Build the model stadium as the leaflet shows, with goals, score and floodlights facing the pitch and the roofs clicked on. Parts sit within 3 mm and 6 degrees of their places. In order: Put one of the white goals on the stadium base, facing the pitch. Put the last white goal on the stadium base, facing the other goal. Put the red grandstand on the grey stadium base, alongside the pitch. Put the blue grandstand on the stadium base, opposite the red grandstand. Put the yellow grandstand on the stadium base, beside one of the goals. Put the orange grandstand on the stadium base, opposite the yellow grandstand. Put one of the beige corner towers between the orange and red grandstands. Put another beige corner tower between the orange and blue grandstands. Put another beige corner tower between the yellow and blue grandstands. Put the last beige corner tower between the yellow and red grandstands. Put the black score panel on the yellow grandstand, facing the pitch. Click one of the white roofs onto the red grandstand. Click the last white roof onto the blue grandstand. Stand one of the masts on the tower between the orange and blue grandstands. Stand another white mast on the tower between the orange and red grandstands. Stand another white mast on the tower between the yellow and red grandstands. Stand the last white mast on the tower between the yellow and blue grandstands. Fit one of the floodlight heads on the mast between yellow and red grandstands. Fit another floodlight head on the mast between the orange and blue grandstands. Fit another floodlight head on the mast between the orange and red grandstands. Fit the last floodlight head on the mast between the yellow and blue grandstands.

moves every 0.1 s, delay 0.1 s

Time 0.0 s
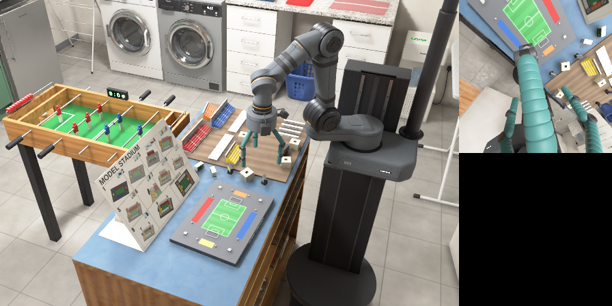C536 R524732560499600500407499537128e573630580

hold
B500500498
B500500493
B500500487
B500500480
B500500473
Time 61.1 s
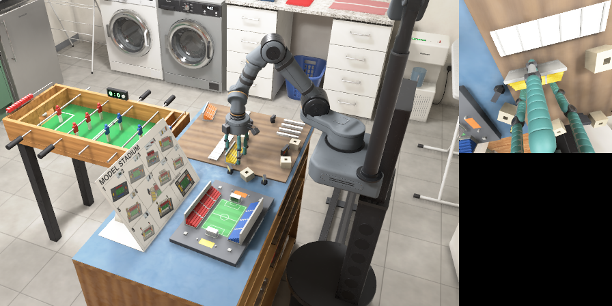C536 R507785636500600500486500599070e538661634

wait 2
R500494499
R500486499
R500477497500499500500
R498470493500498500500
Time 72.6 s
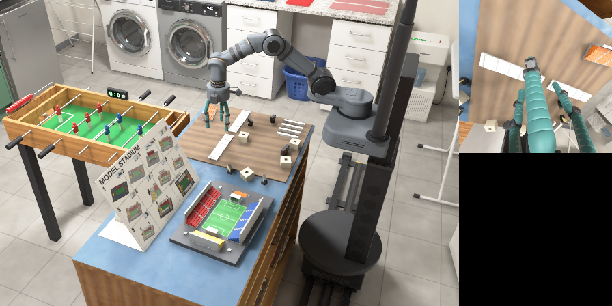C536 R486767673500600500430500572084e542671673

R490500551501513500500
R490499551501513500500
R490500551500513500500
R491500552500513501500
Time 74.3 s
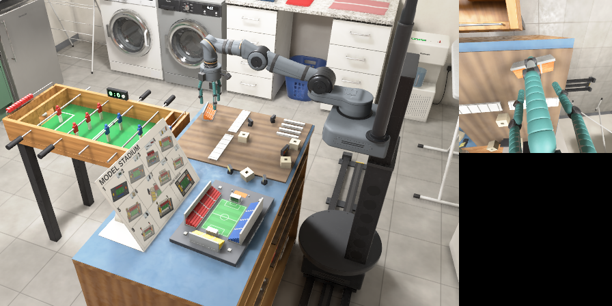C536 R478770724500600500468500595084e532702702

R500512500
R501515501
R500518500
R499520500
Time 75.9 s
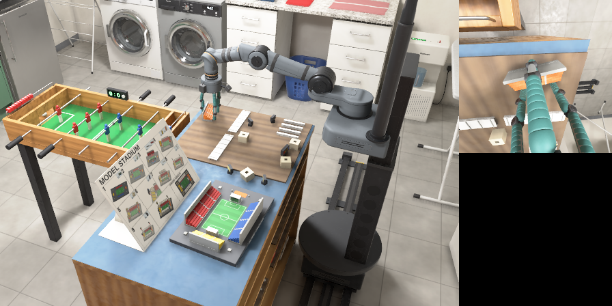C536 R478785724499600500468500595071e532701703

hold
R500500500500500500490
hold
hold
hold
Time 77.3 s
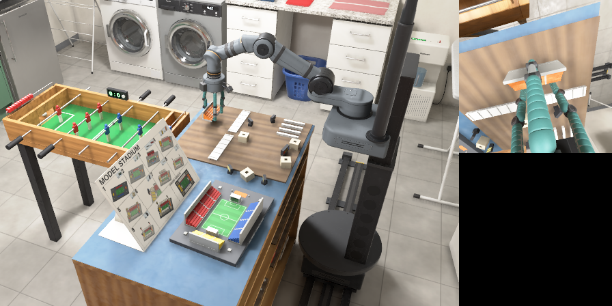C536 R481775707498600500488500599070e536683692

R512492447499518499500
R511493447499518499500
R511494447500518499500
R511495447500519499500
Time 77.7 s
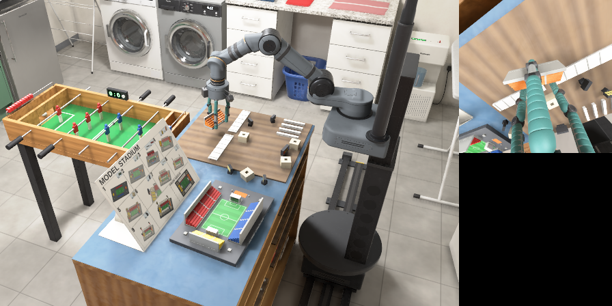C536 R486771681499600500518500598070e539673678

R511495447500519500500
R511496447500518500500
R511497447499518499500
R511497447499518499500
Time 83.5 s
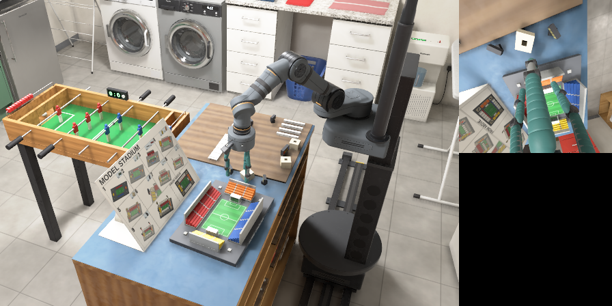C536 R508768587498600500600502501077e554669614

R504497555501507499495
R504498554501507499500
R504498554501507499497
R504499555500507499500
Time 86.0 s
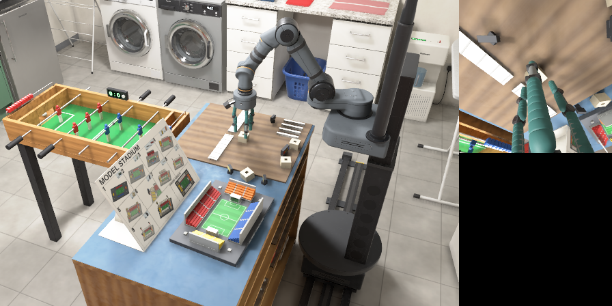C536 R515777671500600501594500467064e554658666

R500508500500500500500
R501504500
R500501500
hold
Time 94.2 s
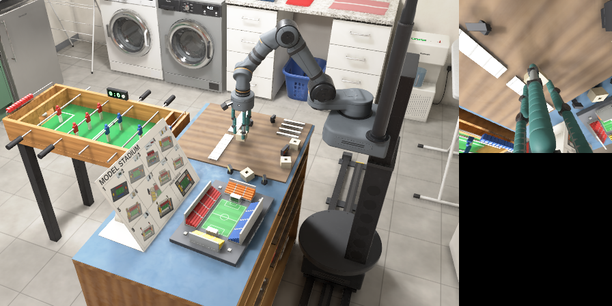C536 R512773663500600501594500465049e554658662

R482493453500501500500
R482494452500502501500
R483495452500502501500
R484495451
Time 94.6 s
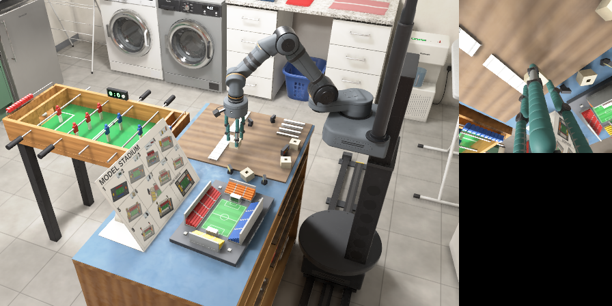C536 R504770643500600501593501463049e551660650

R485496451499502501500
R485497451
R486498451499502500500
R487498450
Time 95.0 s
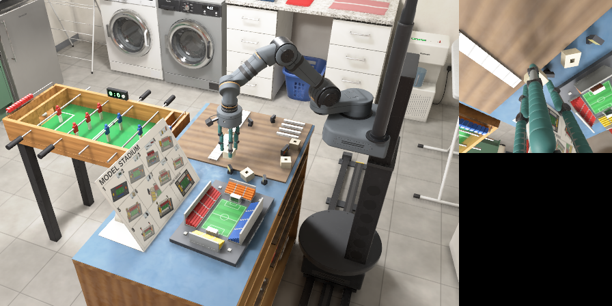C536 R498768621500600501592501461049e548665637

R488499450500501501500
R489500449500501501500
R489502450499502501500
R489503452
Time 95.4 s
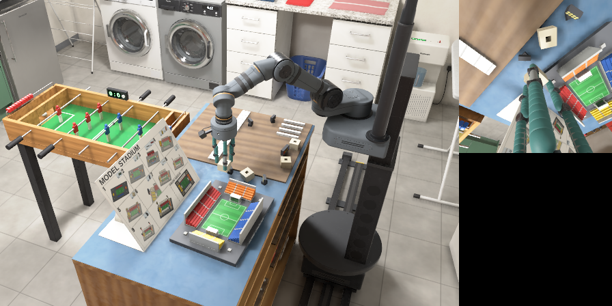C536 R493768600500600501591500459049e544675624

R491506459499501501500
R494509469499501501500
R496509482
R497507493
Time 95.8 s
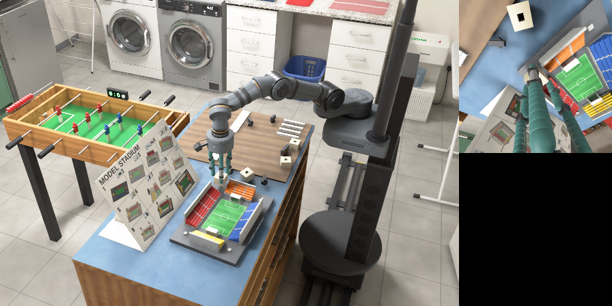C536 R490771584500600501590501457049e541688613

R498503499
hold
hold
hold
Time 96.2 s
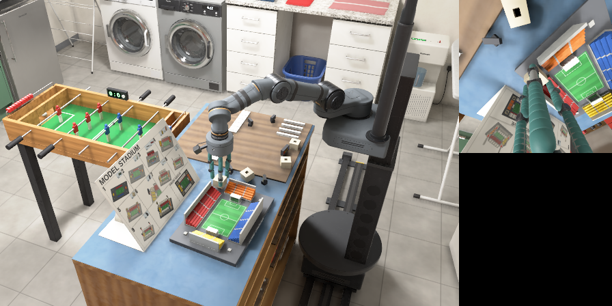C536 R489772583499600500590501457049e541690611

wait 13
R500501500
R500503500
R500504500500501500500
R501505500
R501505501
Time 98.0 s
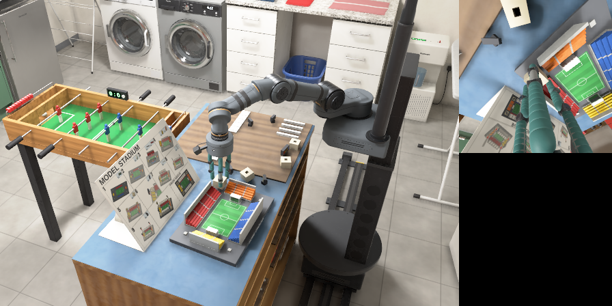C536 R489773583499600500590501456049e541690611

R500505501
R500506500
R500506500
R500505500
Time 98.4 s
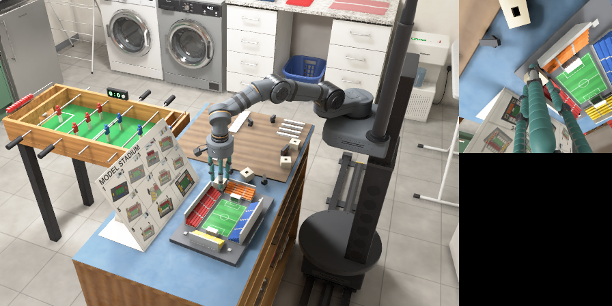C536 R489776583499600500590501456049e540691611

R500505500
hold
hold
R500501500500501500515
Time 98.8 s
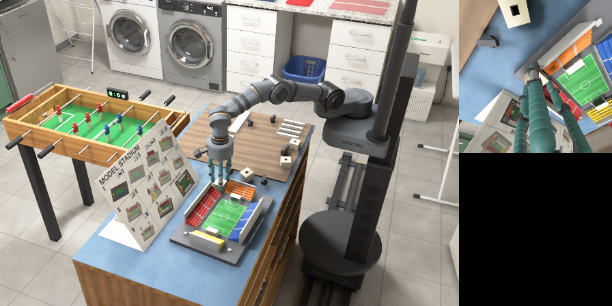C536 R489777583499600500590501456049e540691611

R500501500500501500510
hold
hold
R500500500
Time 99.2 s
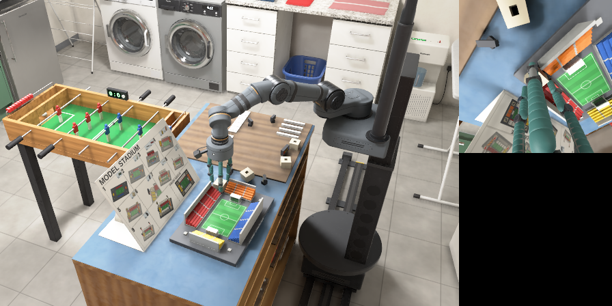C536 R489778583499600500589501455059e540691611

hold
hold
R500494500
R501487501500499499500
R506479504500496499500
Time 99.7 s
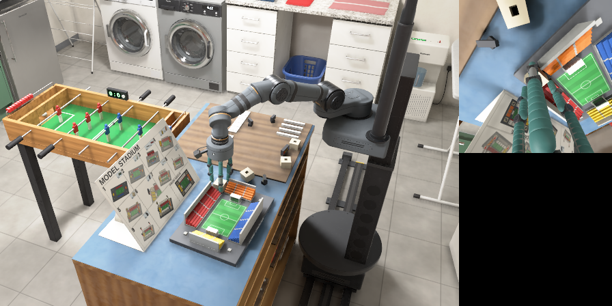C536 R489777583499600500589501455059e540691611

R513476510502492498500
R525479518503486495500
R535486525504480492503
R541493530504477491500
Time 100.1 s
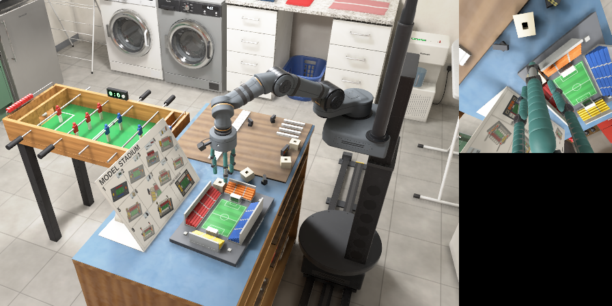C536 R495768587503600502594498467059e543682614

R542499532504476490500
R537506527504479490500
R528510521503484492500
R517510512502490495500
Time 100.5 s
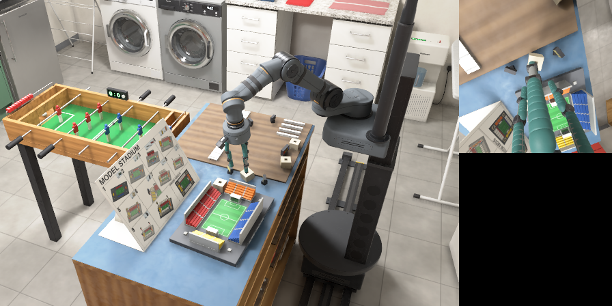C536 R512767600513599510599487499062e549672619

R508508506501496497500
hold
hold
hold
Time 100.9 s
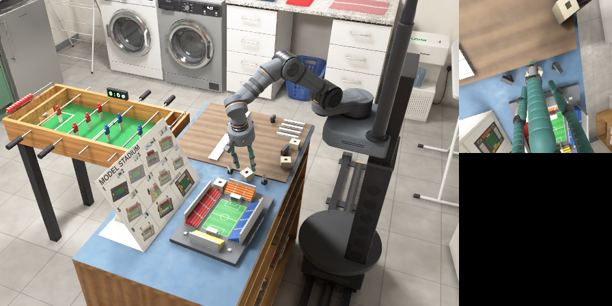C536 R516770603517598513598482508062e549671620

hold
hold
R500504500
R500507500
R500512500
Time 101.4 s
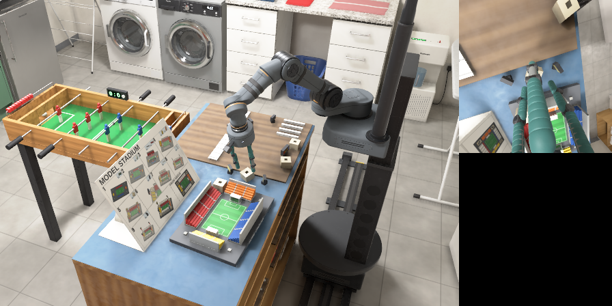C536 R516771603517598513598482507062e549672620

R499515500
R500518500
R500517501
R500513500
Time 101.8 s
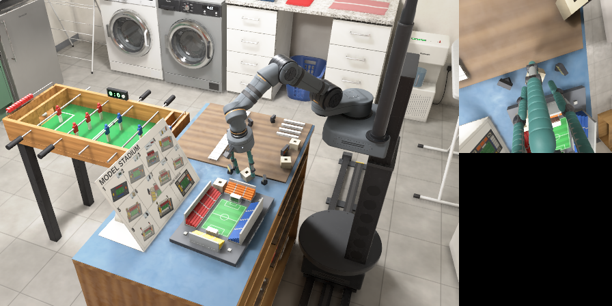C536 R516778603517598513598482507062e547674619

R500508500
hold
hold
R499500500
R499500500500500500480
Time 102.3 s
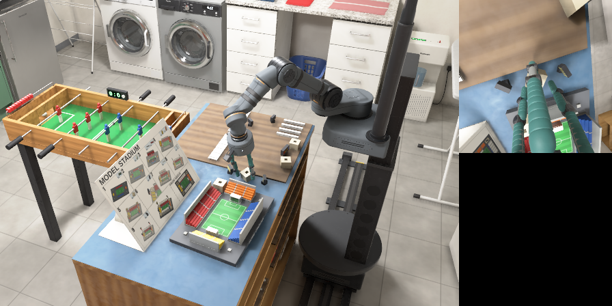C536 R516781603517598513598482507062e546676618

hold
R500500500
hold
hold
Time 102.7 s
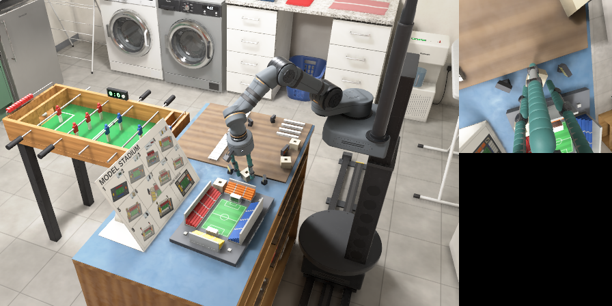C536 R516781603517598513598482507050e546676618

hold
hold
R500500500500500500490
hold
hold
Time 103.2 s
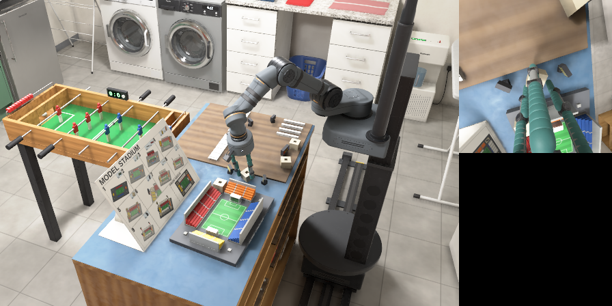C536 R516781603517598513598482507049e546676618

hold
hold
R501494499
R502488496499498501500
R504479487498495502500
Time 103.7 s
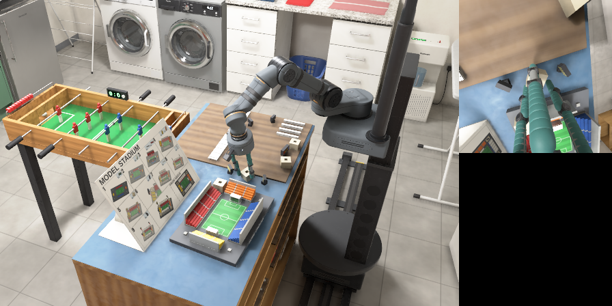C536 R516779603517598512598482508049e546676618

R508474478498492502500
R511472467497488503500
R513474460495485504500
R515476456494483504500
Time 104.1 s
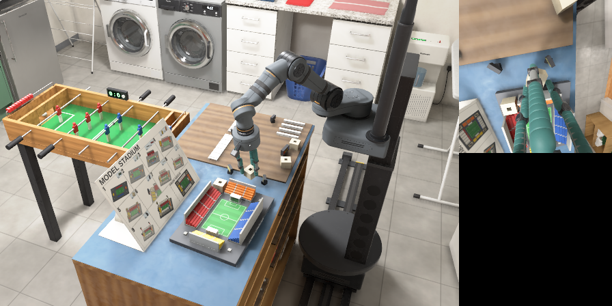C536 R520769591511599510597487523049e553670616

R515479455494482504500
R514483455495483504500
R513490458495484504500
R510504468496488503500
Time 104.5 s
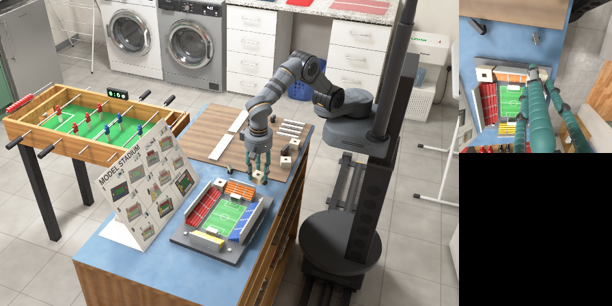C536 R526760572502600504588496547049e562666609

R507517479497492502500
R503526491498496501500
R501528497
R499522501
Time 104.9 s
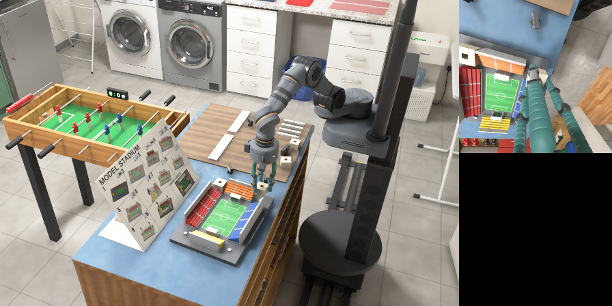C536 R528768564500600501582500557049e565668604

R499513501
R500505501
hold
hold
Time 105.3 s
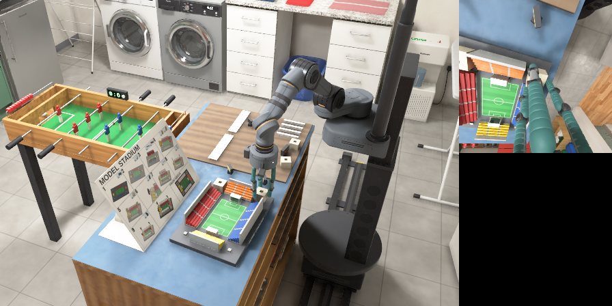C536 R528773565499600500583500556049e563670602

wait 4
R499501500
R499503499
R499504499500501500500
R499504499
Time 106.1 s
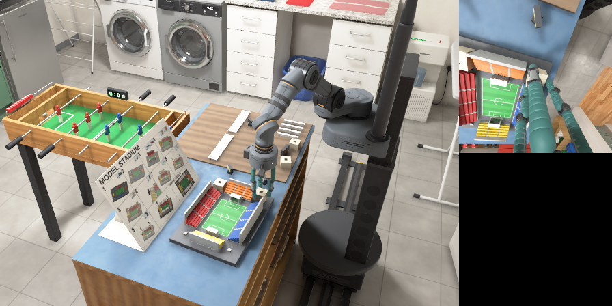C536 R528774564500600501583500556049e563671602

R499504500
R499505500
R500505500
R500505500
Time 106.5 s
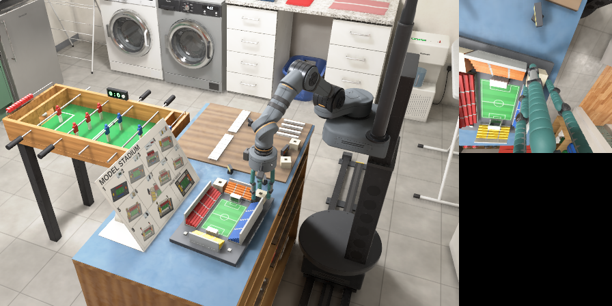C536 R528776564500600501583500556049e562672602

R500505500
R500504500
R500503500
hold
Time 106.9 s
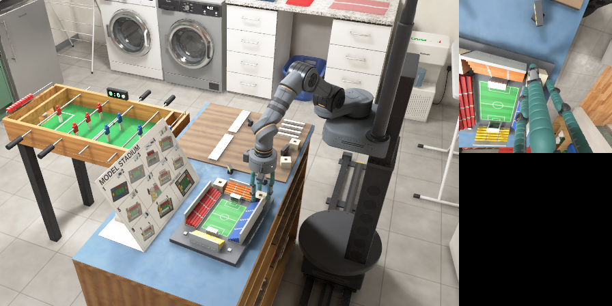C536 R528777564499600500583500556049e562673601

hold
R500500500
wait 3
R500500500500500500515
R500500500500500500510
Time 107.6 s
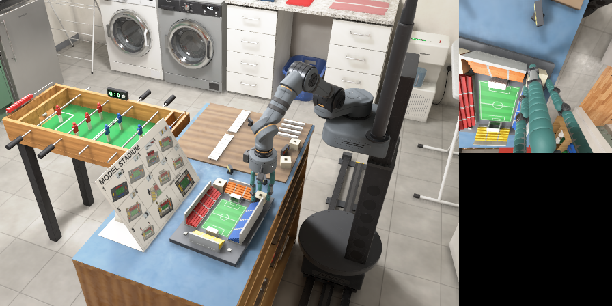C536 R528777564499600500583500556049e562673601

hold
hold
hold
hold
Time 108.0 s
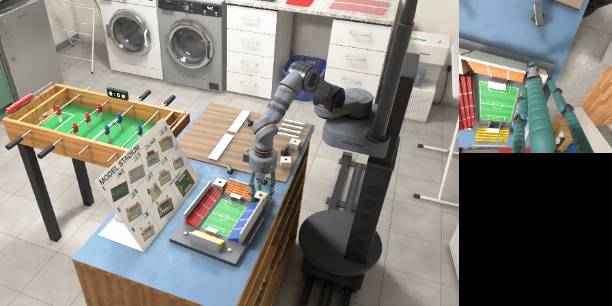C536 R528777564499600500583500556059e562673601

R500495500
R500489501500499500500
R501482505500494500500
R503479510500488499500
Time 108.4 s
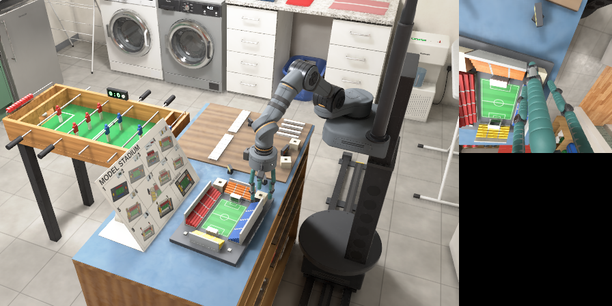C536 R528775564499600500583500556059e562671602

R506483516500480499500
R508489522500472500500
R509493526500468500500
R510495528501467499500
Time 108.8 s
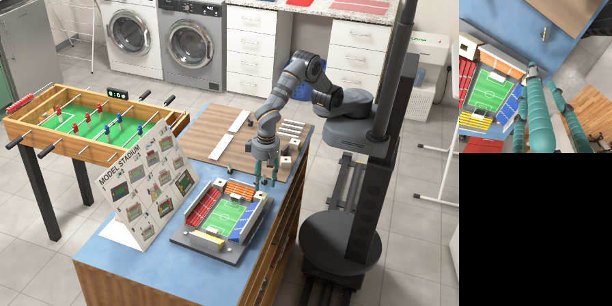C536 R530768572499600500558501581059e565665609

R511497530501467499500
R512498531500467499500
R513498533500467499500
R514499535500467499500
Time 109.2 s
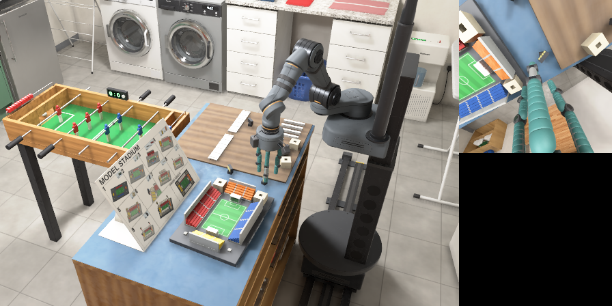C536 R535766585499600500512500599059e568659619

R516499536501467499503
R517500538501467499500
R519500540500467499500
R520500542500467499500
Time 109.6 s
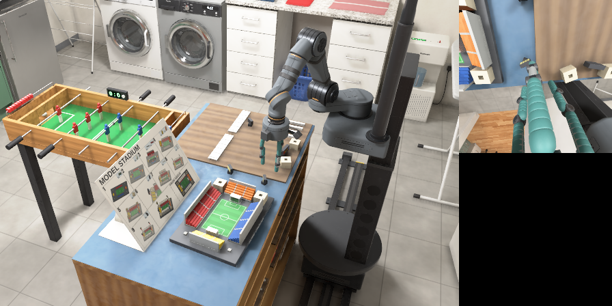C536 R542766601499600500463500593062e572653631

R522501544501467499500
R523502545501467499500
R524502546500468499500
R524502547500469499500e516495541
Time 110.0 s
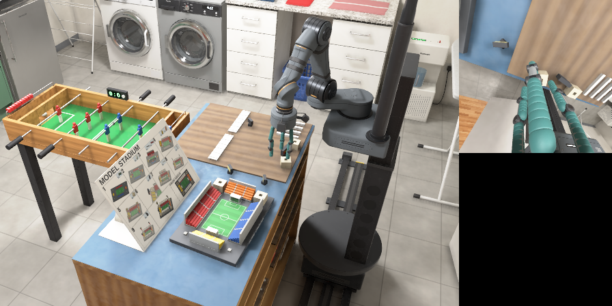C536 R552767620499600500423500564062e579649646

R525502548501469499500e516497543
R526503549501469499500e517497543
R525504548500470499500e518498541
R525505546500472499500e519501539
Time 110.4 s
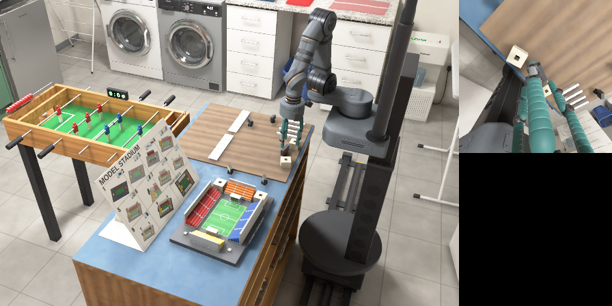C536 R563768641499600500403499522062e587647664

R521508538500476499500e516503530
R517510529500482499500e511504518
R510509517501490499500e505504508
R503507507501496499500
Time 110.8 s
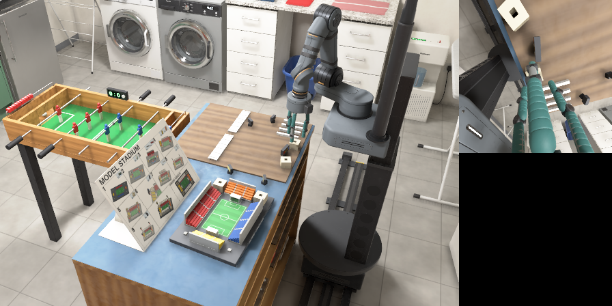C536 R571771656499600500400499491062e594647677

hold
R500501500
R501500500500500500500
hold
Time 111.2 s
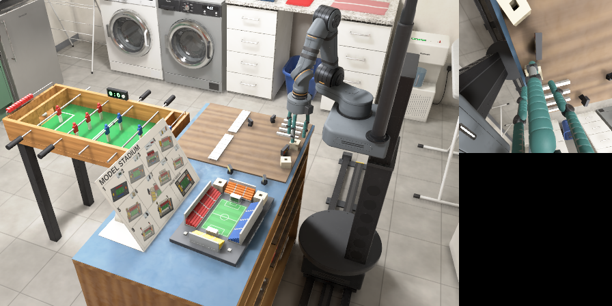C536 R572773656500600500401500489062e594648677

hold
R500504499
R500507498499500500500
R500512498
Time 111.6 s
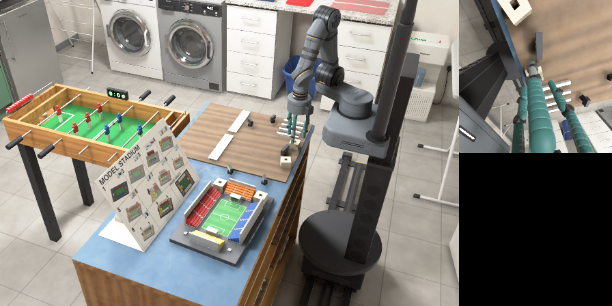C536 R572774656500600500401500488062e594649677

R501515498e495510492
R501514499e497510494
R501509500e499508497
R499504500e500503500
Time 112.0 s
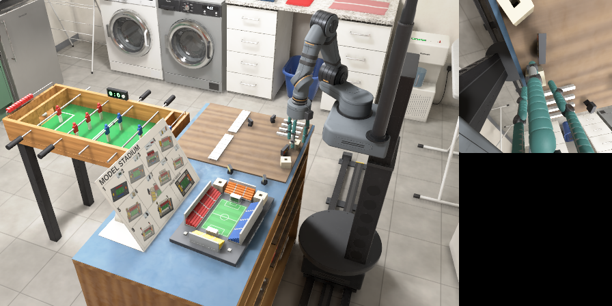C536 R572780656500600500401500488062e591652673

hold
R500500500
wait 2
R500500500500500500480
hold
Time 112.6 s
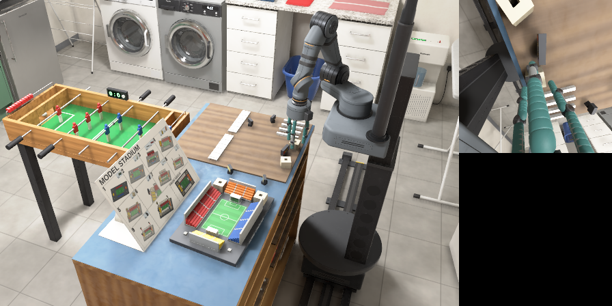C536 R572780656500600499401500488062e591653673

hold
hold
hold
hold
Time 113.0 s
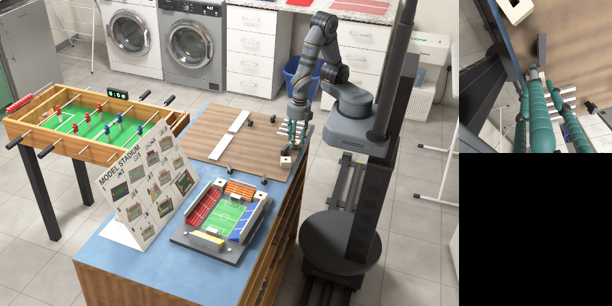C536 R572780656500600499401500488050e591653673

hold
R500500500500500500490
hold
hold
hold
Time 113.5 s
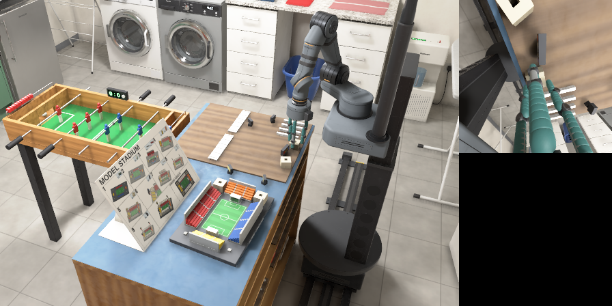C536 R572780656500600499401500488049e591653673

hold
R500495500
R499488499
R497479497e516493514
R495472494e520493516
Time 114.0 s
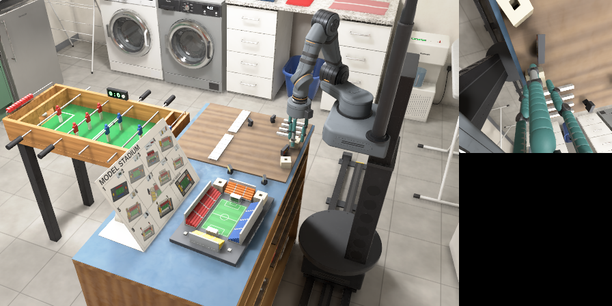C536 R572777655500600499401500488049e593652675

R494467492
R493468491
R494477492
R496487495
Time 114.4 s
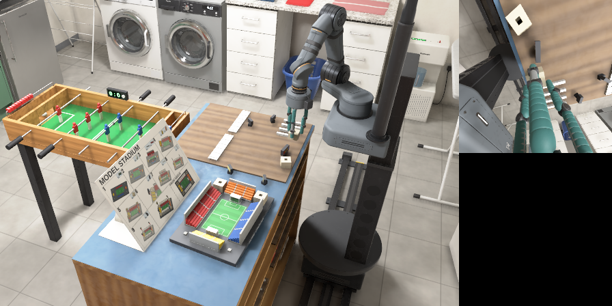C536 R569763652499600499401499488049e600648681

R499494498
R500498499
hold
hold
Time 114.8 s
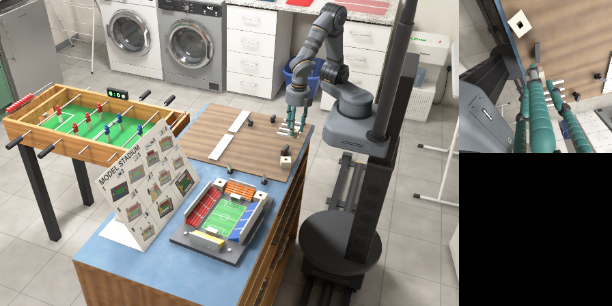C536 R569761651500600499401499488049e601648682

hold
B500506500
B499515500
B499527500
